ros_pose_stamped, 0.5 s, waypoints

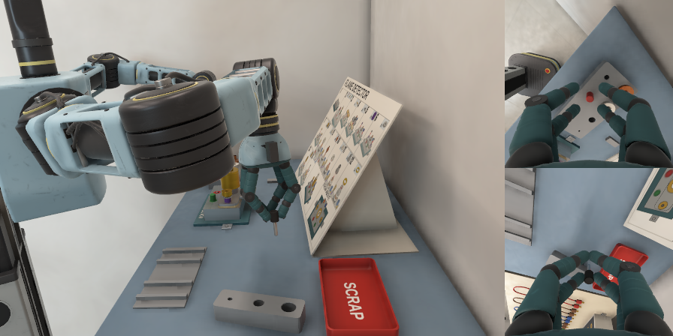R 367 -284 135, -2 -12 -99, 99 -14 0, 0, tips 19 -6 131, 19 7 130, -19 14 131, -19 -14 131. L 483 340 82, 0 0 -100, 97 23 0, 26, tips 19 21 131, 19 -21 131, -19 -21 131, -19 21 131. Base. Camera 82 -861 423, 39 87 -31, 90 -43 -8
right_pose: {position: {x: 0.3670, y: -0.2842, z: 0.1353}, orientation: {x: 0.755, y: 0.653, z: -0.047, w: 0.039}}
right_gripper: {position: 0.0000}
right_thumb: {thumb_x: 0.0186, thumb_y: -0.0059, thumb_z: 0.1305}
right_index: {index_x: 0.0186, index_y: 0.0072, index_z: 0.1302}
right_middle: {middle_x: -0.0186, middle_y: 0.0136, middle_z: 0.1308}
right_ring: {ring_x: -0.0186, ring_y: -0.0135, ring_z: 0.1308}
left_pose: {position: {x: 0.4830, y: 0.3396, z: 0.0816}, orientation: {x: 0.619, y: 0.786, z: 0.001, w: 0.002}}
left_gripper: {position: 0.0256}
left_thumb: {thumb_x: 0.0186, thumb_y: 0.0209, thumb_z: 0.1313}
left_index: {index_x: 0.0186, index_y: -0.0209, index_z: 0.1309}
left_middle: {middle_x: -0.0186, middle_y: -0.0209, middle_z: 0.1309}
left_ring: {ring_x: -0.0186, ring_y: 0.0209, ring_z: 0.1309}
base: {forward: 0.0000, left: 0.0000, turn_left: 0.000}

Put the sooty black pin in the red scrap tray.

right_pose: {position: {x: 0.4218, y: -0.4416, z: 0.0871}, orientation: {x: 0.866, y: 0.491, z: -0.082, w: 0.046}}
right_thumb: {thumb_x: 0.0186, thumb_y: -0.0039, thumb_z: 0.1297}
right_index: {index_x: 0.0186, index_y: 0.0038, index_z: 0.1286}
right_middle: {middle_x: -0.0186, middle_y: 0.0076, middle_z: 0.1289}
right_ring: {ring_x: -0.0186, ring_y: -0.0075, ring_z: 0.1288}
left_pose: {position: {x: 0.4831, y: 0.3394, z: 0.0815}, orientation: {x: 0.619, y: 0.786, z: 0.001, w: 0.002}}
left_gripper: {position: 0.0261}
left_thumb: {thumb_x: 0.0186, thumb_y: 0.0211, thumb_z: 0.1313}
left_index: {index_x: 0.0186, index_y: -0.0212, index_z: 0.1310}
left_middle: {middle_x: -0.0186, middle_y: -0.0212, middle_z: 0.1310}
left_ring: {ring_x: -0.0186, ring_y: 0.0212, ring_z: 0.1309}
base: {forward: -0.0001, left: 0.0001, turn_left: 0.000}
